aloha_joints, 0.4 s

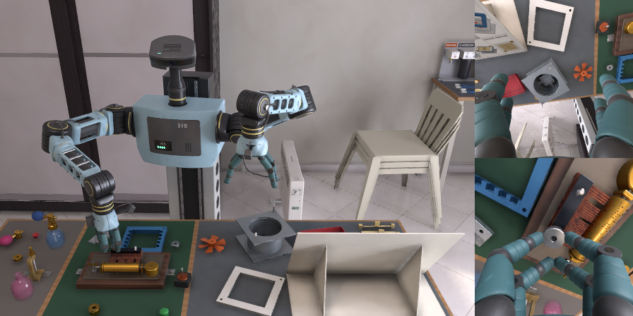R joints 99 25 -104 82 -80 81 -164, 522 -92 881, -1 0 -100, 77 64 -1, 22, tips 19 -19 131, 19 19 131, -19 7 127, -19 -7 127. L joints 150 53 -130 88 122 -103 117, 452 332 1122, 0 0 -100, 0 -100 0, 112, tips 19 66 131, 19 -66 131, -19 -66 131, -19 66 131. Torso joints 623. Base. Camera 1536 478 1733, -88 -15 -45, -17 99 0
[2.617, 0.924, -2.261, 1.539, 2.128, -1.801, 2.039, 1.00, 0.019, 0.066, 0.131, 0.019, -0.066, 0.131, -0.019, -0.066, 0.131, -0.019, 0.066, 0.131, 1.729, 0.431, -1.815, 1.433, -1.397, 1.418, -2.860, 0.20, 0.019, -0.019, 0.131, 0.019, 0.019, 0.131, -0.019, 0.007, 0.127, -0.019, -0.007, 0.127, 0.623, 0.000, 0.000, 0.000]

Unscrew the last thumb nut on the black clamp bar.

[2.617, 0.924, -2.261, 1.539, 2.129, -1.801, 2.039, 1.00, 0.019, 0.066, 0.131, 0.019, -0.066, 0.131, -0.019, -0.066, 0.131, -0.019, 0.066, 0.131, 1.735, 0.444, -1.822, 1.453, -1.395, 1.413, -2.692, 0.27, 0.019, -0.024, 0.130, 0.019, 0.024, 0.131, -0.019, 0.011, 0.127, -0.019, -0.011, 0.127, 0.623, 0.000, 0.000, 0.000]
